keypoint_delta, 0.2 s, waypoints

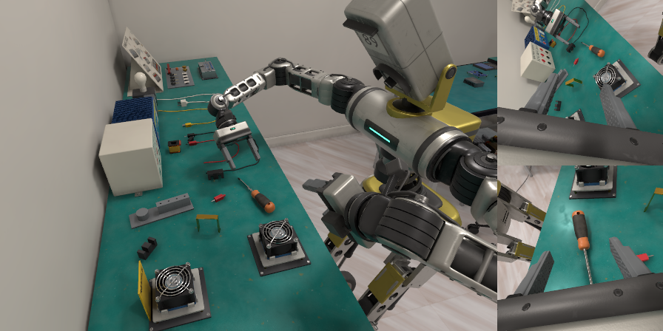R -31 586 820, 41 62 -67, -86 0 -52, 80. L 119 402 435, -32 50 81, 56 78 -27, 60. Base. Camera 694, -2 59 81, 100 3 0

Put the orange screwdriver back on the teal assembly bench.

R491476513500500500501500499 L500500500500500500500500500 B500500500
